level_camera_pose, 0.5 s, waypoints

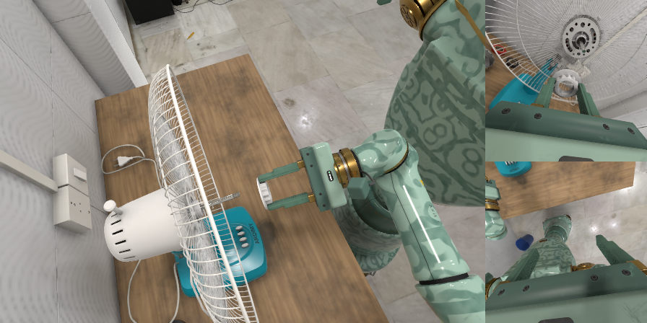R 182 276 480, 0 100 0, -33 0 94, 110. L 16 475 183, -96 21 -20, -28 -49 82, 42. Camera 782, -6 89 46, 100 7 0
R546569370500600500467500594110 L504619296404521480472451582042

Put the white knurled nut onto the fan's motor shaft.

L500605292405500468475439575036
